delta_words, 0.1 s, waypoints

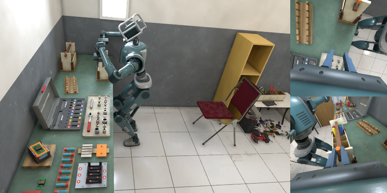R -350 913 2232, 17 42 -89, -98 1 -18, 14. L -294 869 1713, -4 97 25, 98 0 18, 30. Base. Camera 1143, 6 56 83, 99 -11 0

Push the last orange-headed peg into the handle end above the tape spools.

R down 7 away 1 cw 1 close 14 L right 0 tipaway 0 B500500500
